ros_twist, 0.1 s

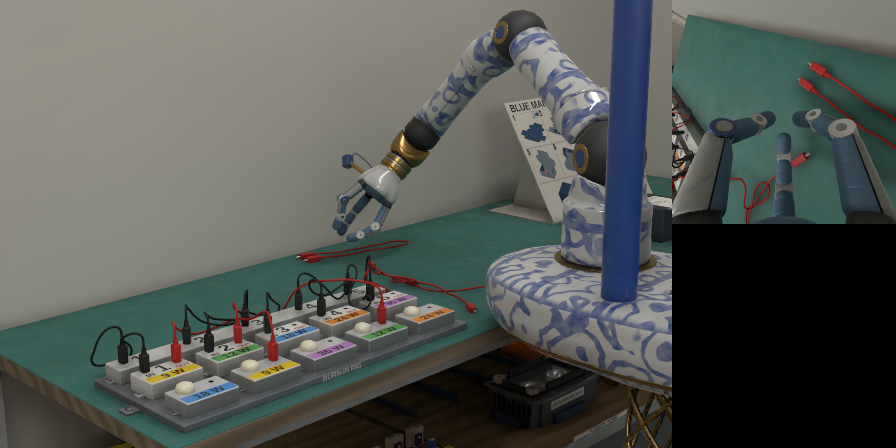R 645 19 74, 25 65 -72, -5 -74 -68, 24, tips 0 -20 146, 17 10 146, -17 10 147. Base. Camera -844 1443 599, 71 -66 -24, -69 -73 -2

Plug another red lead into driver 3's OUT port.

twist: {linear: {x: 0.122, y: -0.047, z: -0.061}, angular: {x: 0.41, y: 0.29, z: -0.42}}
gripper: {position: 0.024}
thumb: {thumb_x: 0.000, thumb_y: 0.000, thumb_z: 0.000}
index: {index_x: 0.000, index_y: 0.000, index_z: 0.000}
middle: {middle_x: 0.000, middle_y: 0.000, middle_z: 0.000}
cmd_vel: {linear: {x: 0.000, y: 0.000}, angular: {z: 0.00}}
